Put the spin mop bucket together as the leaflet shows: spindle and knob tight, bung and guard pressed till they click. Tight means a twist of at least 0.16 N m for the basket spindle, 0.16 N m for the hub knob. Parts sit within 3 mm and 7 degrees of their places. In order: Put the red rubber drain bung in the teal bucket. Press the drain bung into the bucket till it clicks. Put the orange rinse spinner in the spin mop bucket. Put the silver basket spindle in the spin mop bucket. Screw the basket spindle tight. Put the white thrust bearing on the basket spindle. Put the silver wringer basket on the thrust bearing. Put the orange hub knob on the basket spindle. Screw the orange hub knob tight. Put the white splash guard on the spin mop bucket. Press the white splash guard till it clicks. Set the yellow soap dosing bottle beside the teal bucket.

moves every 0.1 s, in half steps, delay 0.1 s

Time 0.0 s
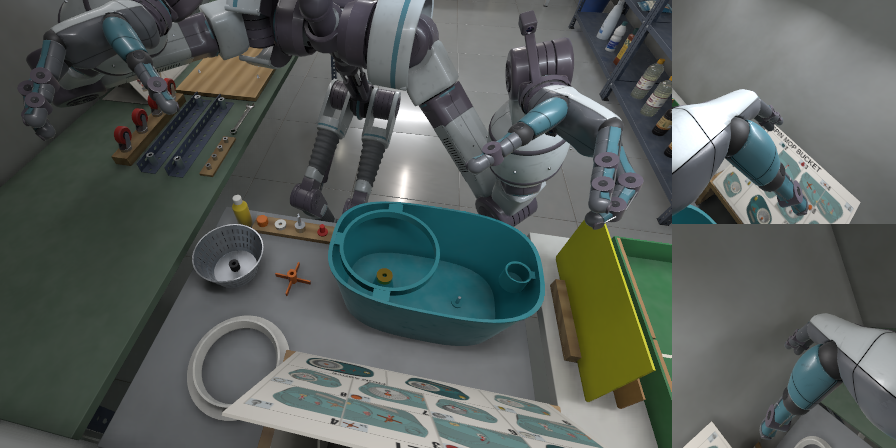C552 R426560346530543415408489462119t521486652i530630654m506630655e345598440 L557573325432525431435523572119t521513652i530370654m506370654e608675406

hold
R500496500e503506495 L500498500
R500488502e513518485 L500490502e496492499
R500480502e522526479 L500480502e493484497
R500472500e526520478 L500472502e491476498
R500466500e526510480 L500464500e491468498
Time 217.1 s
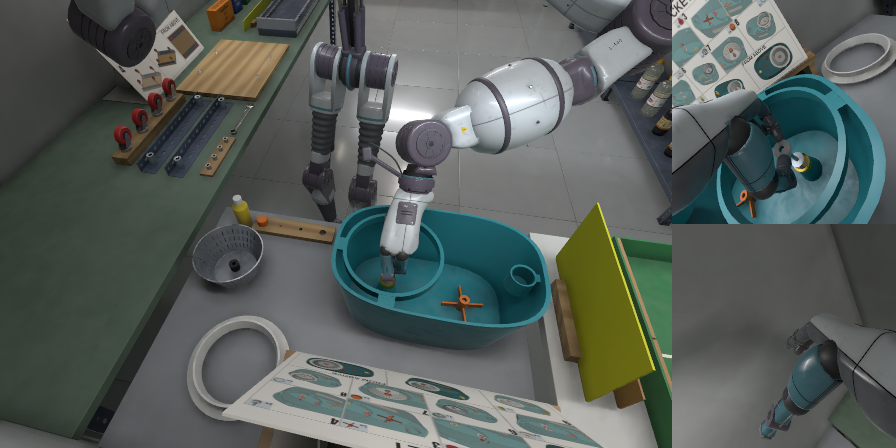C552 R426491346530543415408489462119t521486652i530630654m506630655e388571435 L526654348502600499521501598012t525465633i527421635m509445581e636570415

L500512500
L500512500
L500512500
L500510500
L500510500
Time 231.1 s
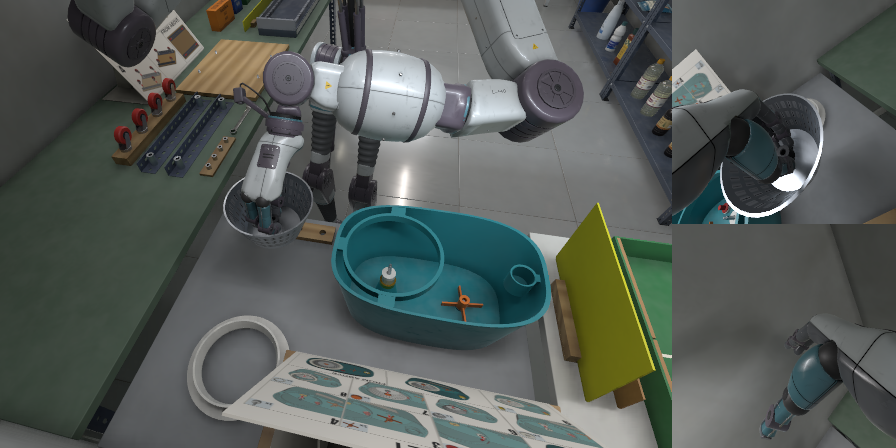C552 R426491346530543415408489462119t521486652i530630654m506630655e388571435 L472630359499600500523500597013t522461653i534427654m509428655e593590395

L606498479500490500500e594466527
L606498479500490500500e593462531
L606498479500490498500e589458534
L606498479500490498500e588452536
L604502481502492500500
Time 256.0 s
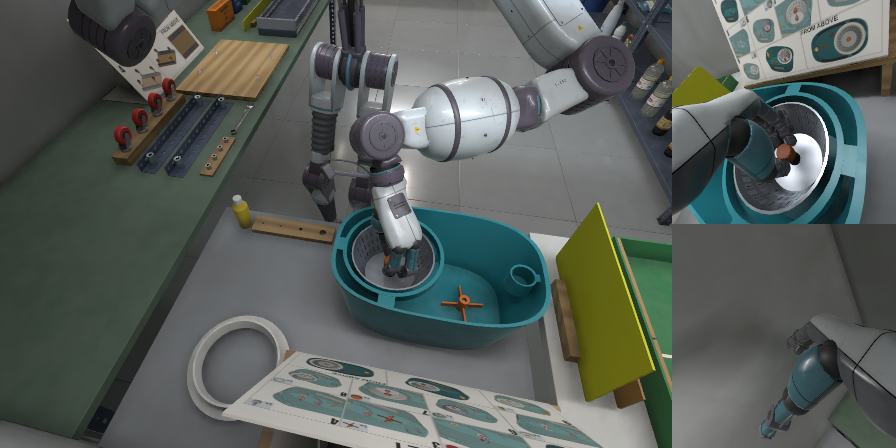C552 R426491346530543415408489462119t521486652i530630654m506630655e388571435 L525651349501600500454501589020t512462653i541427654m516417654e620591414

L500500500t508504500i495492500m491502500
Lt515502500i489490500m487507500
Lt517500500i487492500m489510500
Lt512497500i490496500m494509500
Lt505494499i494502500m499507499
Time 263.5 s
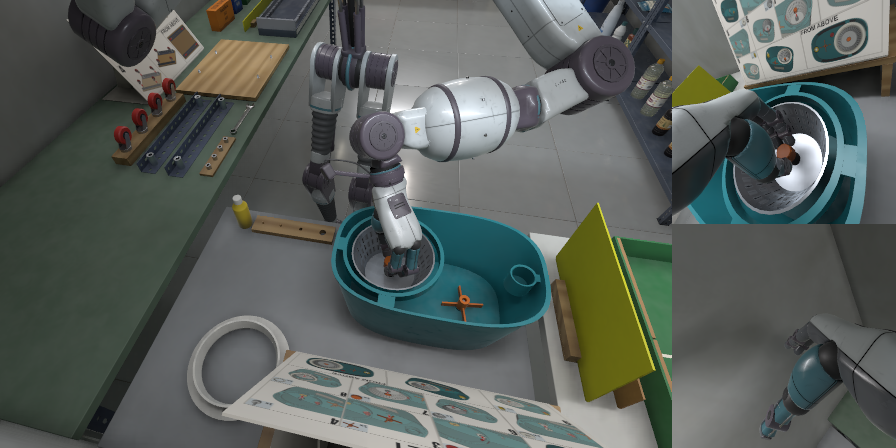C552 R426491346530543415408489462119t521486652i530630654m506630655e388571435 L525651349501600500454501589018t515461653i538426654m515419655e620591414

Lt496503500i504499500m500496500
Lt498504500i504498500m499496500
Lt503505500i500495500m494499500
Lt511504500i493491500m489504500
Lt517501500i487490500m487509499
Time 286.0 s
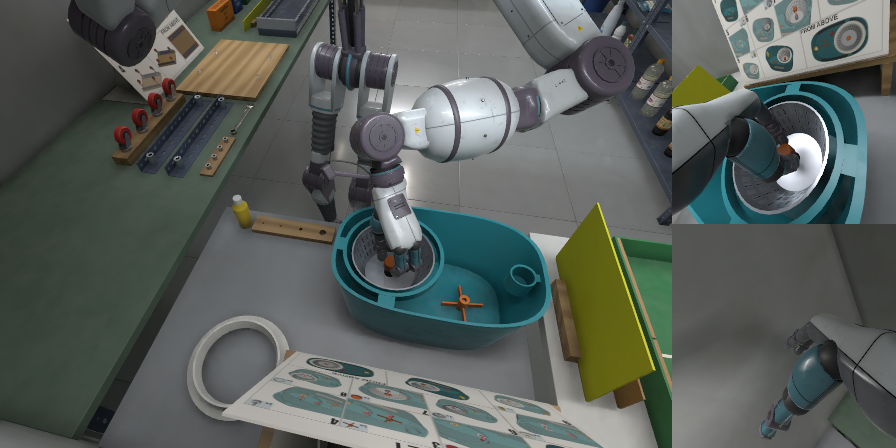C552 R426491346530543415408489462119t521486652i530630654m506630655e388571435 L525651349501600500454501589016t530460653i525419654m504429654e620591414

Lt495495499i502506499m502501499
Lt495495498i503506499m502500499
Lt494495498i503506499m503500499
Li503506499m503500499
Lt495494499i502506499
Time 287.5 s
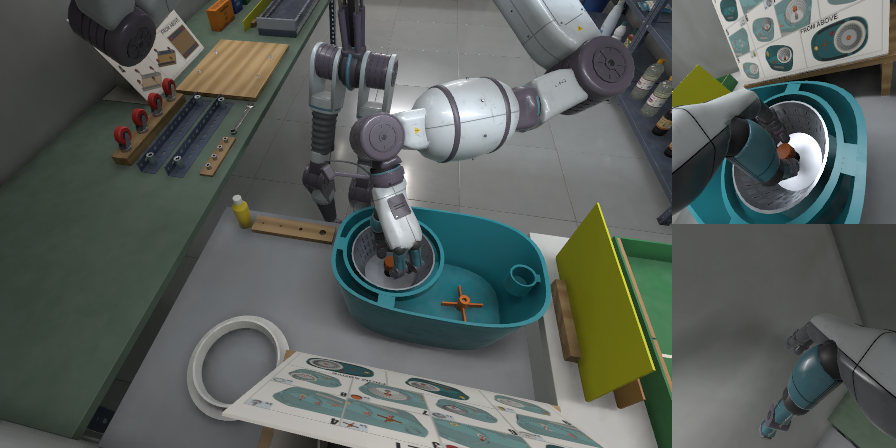C552 R426491346530543415408489462119t521486652i530630654m506630655e388571435 L525652349501600500454501589025t530465653i528415654m500425654e620591414

Lt499492499i498506499m502505499
Lt498490499i499508499m504505499
Lt496493499
Lm502502500
Lm501502499
Li501506499m501502499
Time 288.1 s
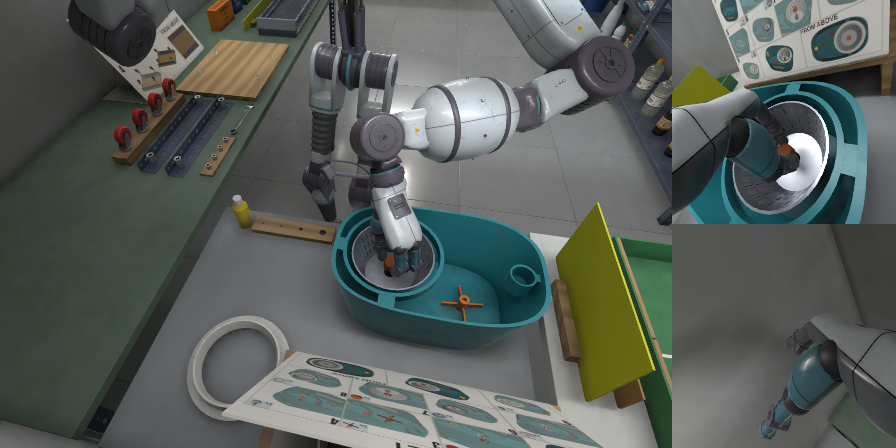C552 R426491346530543415408489462119t521486652i530630654m506630655e388571435 L525651349501600500454501589017t529460653i525419654m504428655e620591414

Lt496495499m501501499
Li502506499m502501499
hold
hold
Lt497494498m501502499
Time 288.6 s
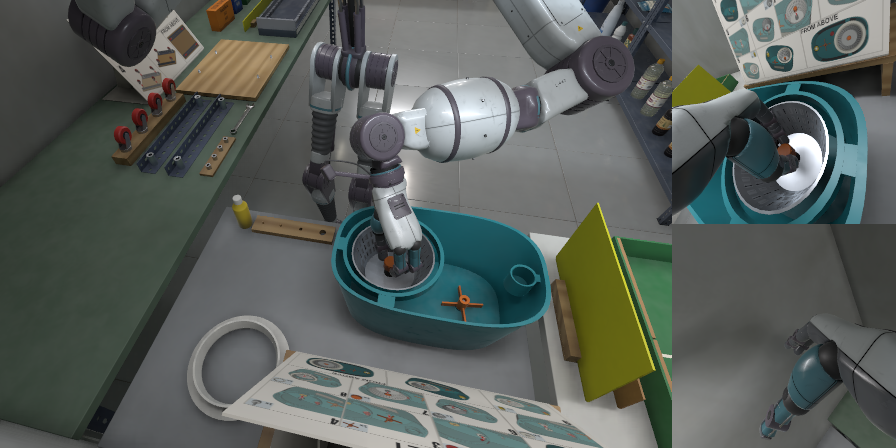C552 R426491346530543415408489462119t521486652i530630654m506630655e388571435 L525651349501600500454501589018t528461653i527419655m505427655e620591414

Lt499494498i500504499m500503499
Lt499499499i501501499m498500499
Lt500504500i502497500m496498500
Lt500505500i502497500m497497500
Lt499504500i503498500m499497500
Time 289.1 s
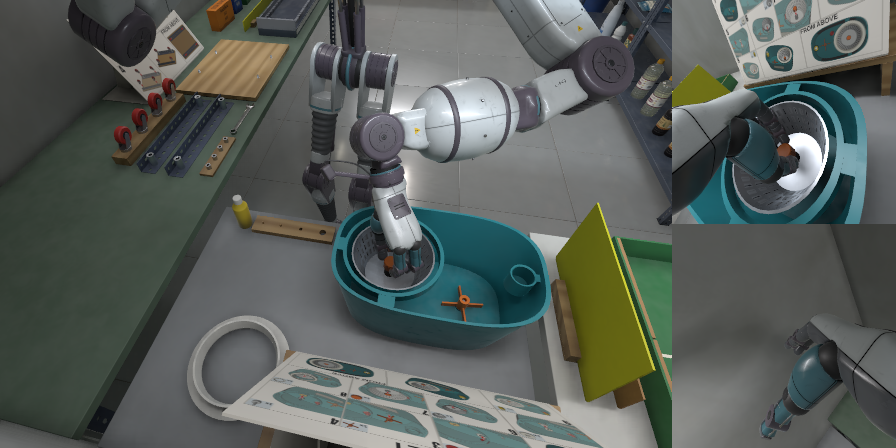C552 R426491346530543415408489462119t521486652i530630654m506630655e388571435 L525652349501600500454501589023t528464653i529417654m502425654e620591414

Lt496503500i504500500m502496500
Lt494502500i505502500m504496500
Li504502500m504496500
Lt501500500i499499500m500499500
Lt499502500i499498500m503496500
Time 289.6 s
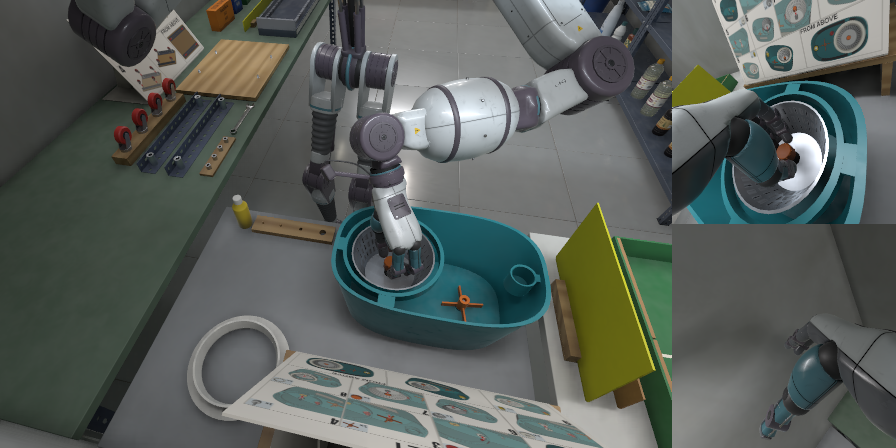C552 R426491346530543415408489462119t521486652i530630654m506630655e388571435 L525652349501600500454501589028t522467653i535418654m506420654e620591414

Lm503496500
Lt498498500i500501500m504501500
Lt499495500i500504500m502505500
hold
Lt500496500i500504500m500505500
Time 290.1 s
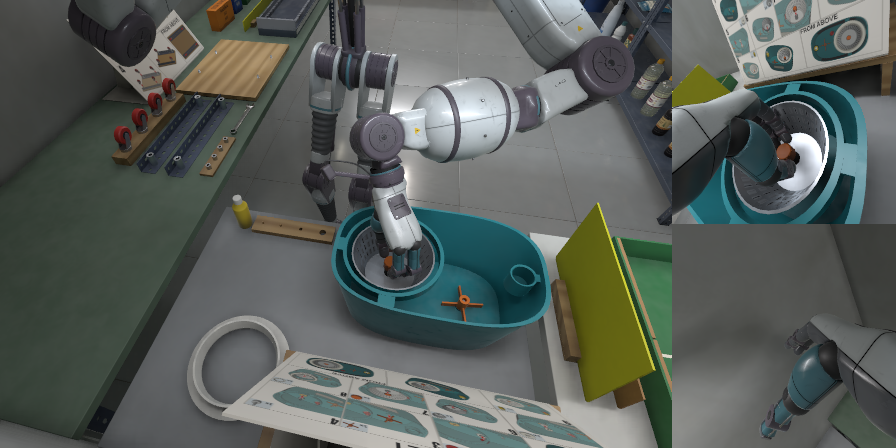C552 R426491346530543415408489462119t521486652i530630654m506630655e388571435 L525652349501600500454501589024t522464653i533419654m509421655e620591414

Lt500496500i500504500m499500500
Lt500501500i500504500
Lt500499500i500500499m500502499
Lt500497499i500501499m500504499
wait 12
Lt500499500i501500500m499500500
Lt500504500i502496500m497496500
Lt501505500m497497500
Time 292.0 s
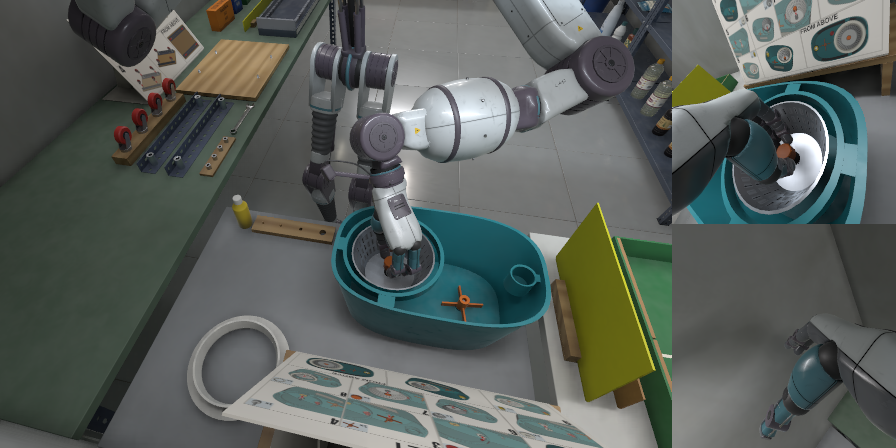C552 R426491346530543415408489462119t521486652i530630654m506630655e388571435 L525652349501600500454501589023t522463653i535420654m508421655e620591414

Lt504504500i498495500m495500500
Lt507501500i494496500m494504500
Lt509499500i492496500m495506500
Lt507497500i494499500m498506500
Lt503495500i496502500m500505500
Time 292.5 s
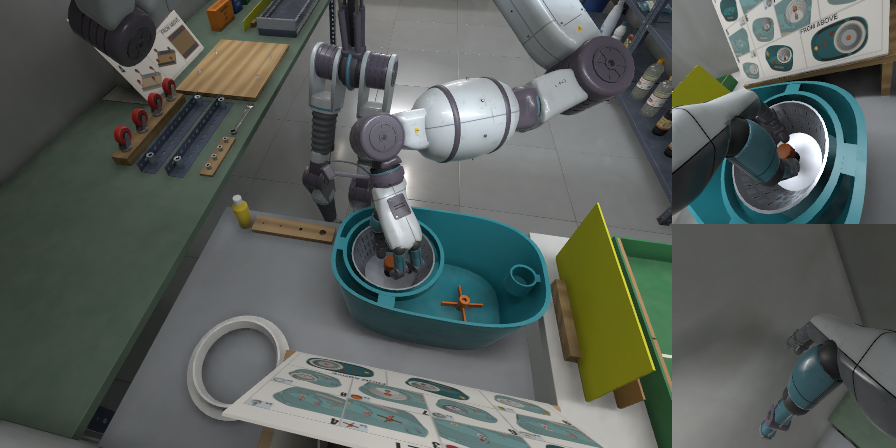C552 R426491346530543415408489462119t521486652i530630654m506630655e388571435 L525652349501600500454501589027t530466653i529414654m500424655e620591414

Lt500493499i498505499m502505499
Lt498492499i499507499m503504499
Lt497495499
Lt496497500i501504500m503500500
Lt495497500i503504500m503499500
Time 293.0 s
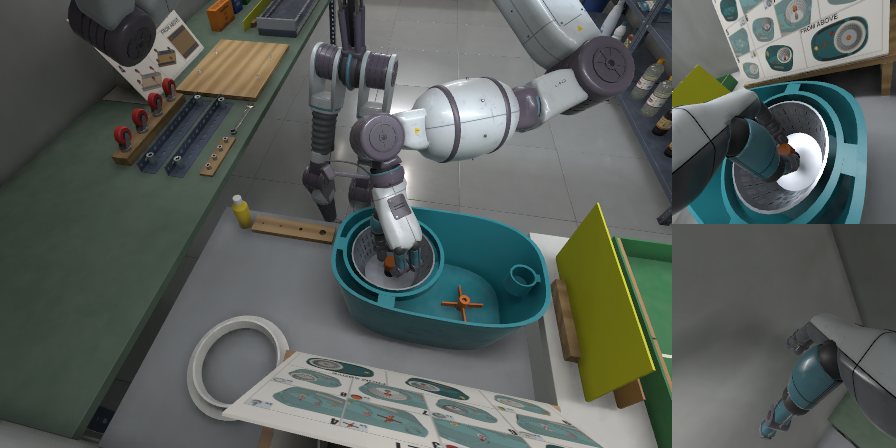C552 R426491346530543415408489462119t521486652i530630654m506630655e388571435 L525652349501600500454501589017t530460653i526418654m503428655e620591414

Lt493497499i505505499m504497499
Lt492497498i506506499m505497499
Lt491496498i507507499m506497499
Lt491495499i506507500m507498500
Lt492494499i505507499m506499499
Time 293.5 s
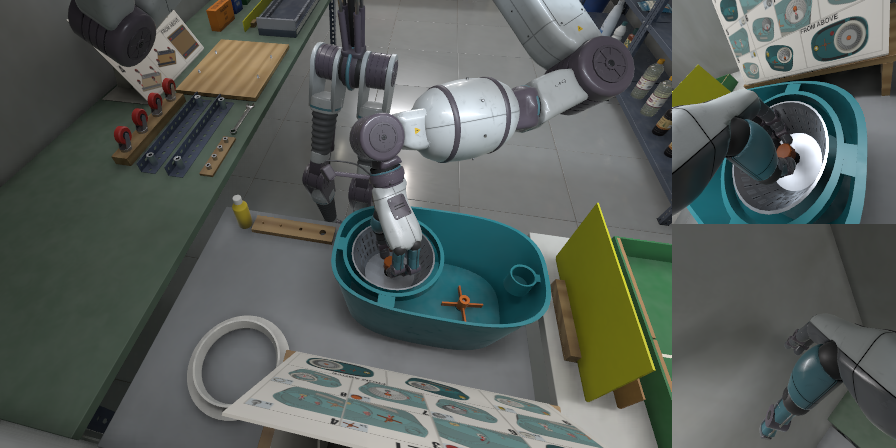C552 R426491346530543415408489462119t521486652i530630654m506630655e388571435 L525652349501600500454501589020t520462653i536423654m512420655e620591414

Lt494493499i503506499
Lt495500500i503501500m502498500
Lt495503500i504498501m500496500
Lt497504500i504497501m499496500
Lt503505500i500494500m495498500
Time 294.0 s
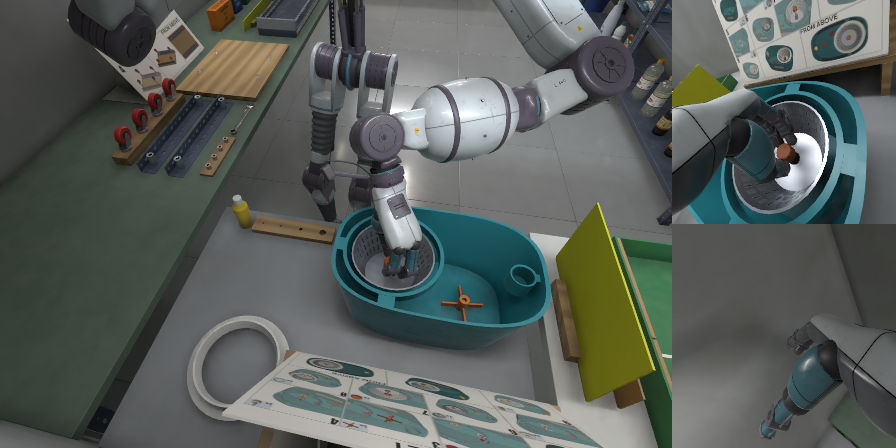C552 R426491346530543415408489462119t521486652i530630654m506630655e388571435 L525652349501600500454501589023t512463653i543425654m515415655e620591414

Lt511504500i493491500m490504500
Lt517502500i487490500m487509500
Lt516500500i486493500m490511500
Lt510497500i491498500m495509500
Lt503494499i495503499m500506499
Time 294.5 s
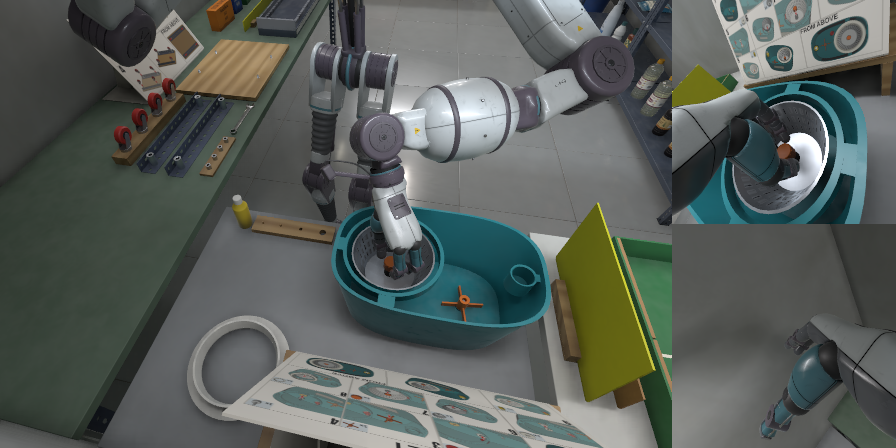C552 R426491346530543415408489462119t521486652i530630654m506630655e388571435 L525652349501600500454501589026t531466653i527414654m501425655e620591414

Lt499491499i498506499m503505499
Lt497493499i499506499
Lt497496500i501505500m503501500
Lt496497500i503504500m503500500
Lt494497499i505504499m503498499
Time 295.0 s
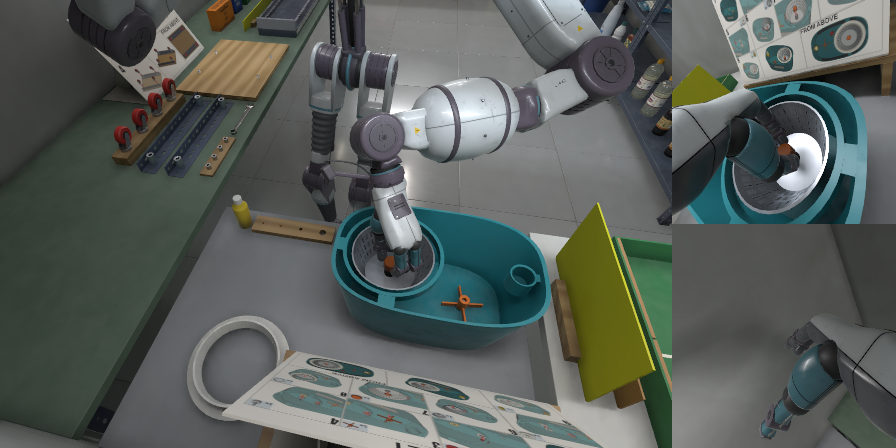C552 R426491346530543415408489462119t521486652i530630654m506630655e388571435 L525652349501600500454501589017t530461653i527419654m504427655e620591414

Lt492497499i506505499m504497499
Lt491496499i506506499m506497499
Lt491495499i506507500m507498499
Lt492494499i505508500m506499499
Lt493493499i503507499m504500499
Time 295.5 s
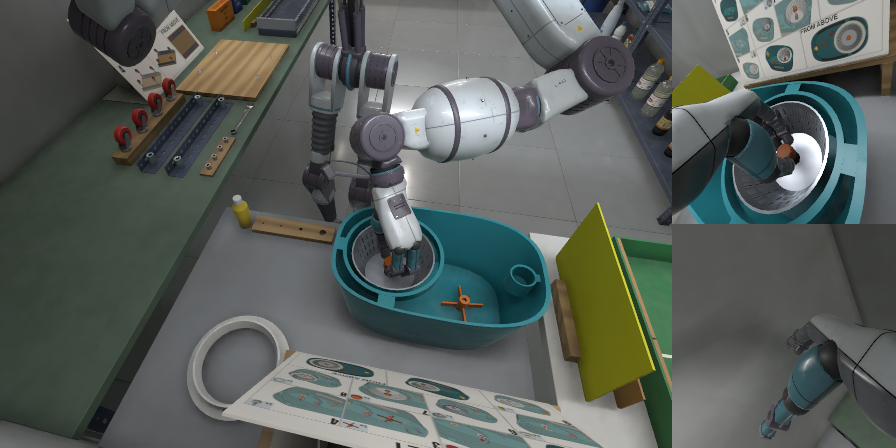C552 R426491346530543415408489462119t521486652i530630654m506630655e388571435 L525651349501600500454501589019t518461653i537424654m513419655e620591414

Lt495499500i503502500m503499500
Lt496502500i504499500m501497500
Lt496504499i505497500m500496499
Lt500505500i502496500m497497500
Lt507505500i496492500m491501500
